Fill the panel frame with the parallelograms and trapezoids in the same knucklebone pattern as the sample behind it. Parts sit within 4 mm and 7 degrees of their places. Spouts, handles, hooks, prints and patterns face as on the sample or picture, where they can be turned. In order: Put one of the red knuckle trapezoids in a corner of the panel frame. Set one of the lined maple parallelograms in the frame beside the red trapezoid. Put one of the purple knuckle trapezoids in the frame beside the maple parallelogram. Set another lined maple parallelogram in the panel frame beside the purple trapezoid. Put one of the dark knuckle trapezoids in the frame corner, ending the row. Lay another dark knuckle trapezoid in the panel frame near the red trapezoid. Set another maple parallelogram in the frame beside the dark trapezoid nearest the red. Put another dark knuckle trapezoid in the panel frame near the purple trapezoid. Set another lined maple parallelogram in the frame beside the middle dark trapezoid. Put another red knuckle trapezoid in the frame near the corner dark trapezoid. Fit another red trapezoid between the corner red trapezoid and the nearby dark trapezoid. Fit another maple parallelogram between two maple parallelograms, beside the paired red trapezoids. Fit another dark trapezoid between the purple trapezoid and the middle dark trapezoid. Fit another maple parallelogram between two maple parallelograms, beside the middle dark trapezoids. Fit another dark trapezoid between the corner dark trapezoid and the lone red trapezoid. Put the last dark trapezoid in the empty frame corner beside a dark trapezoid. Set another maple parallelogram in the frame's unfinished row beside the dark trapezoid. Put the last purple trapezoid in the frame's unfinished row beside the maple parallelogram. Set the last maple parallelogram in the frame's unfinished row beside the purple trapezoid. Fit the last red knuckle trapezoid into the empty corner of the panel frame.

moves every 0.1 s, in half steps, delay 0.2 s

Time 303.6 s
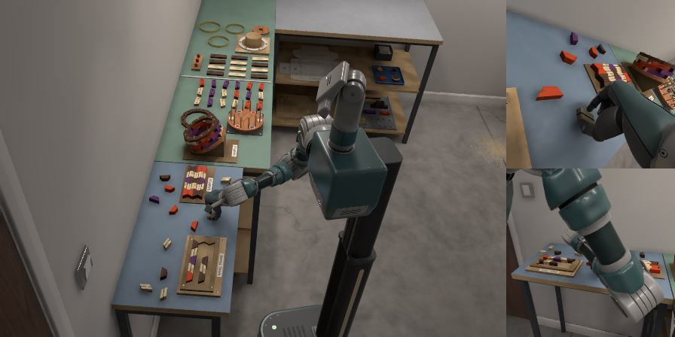C542 R482851572498600503436496577010t515528625i515564626m506544574r490541566l479540559e560814608

Rt501502499i501495498
R502498498t501507498i501491497m500500498r500500498l500500499
R502488498t502512496i502488495m500500497r500500497l500500497
R502472498t501514496
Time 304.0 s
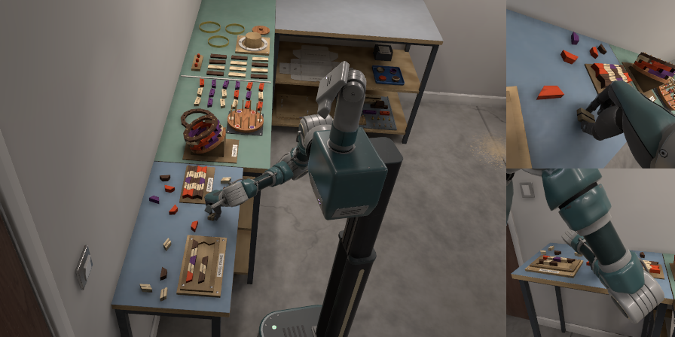C542 R482851572498600503435497576008t515529625i516560627m506544574r490541566l479540559e560813608

R502458492500494500500t501514496i502487496m500500497r500500497
R500450482500488500500t501513497m500500497r500500497l501500498
R498454462500478500500m500500497l501501498e474494506
R498462444500470500500m500500497r500500497l501501498e470496500
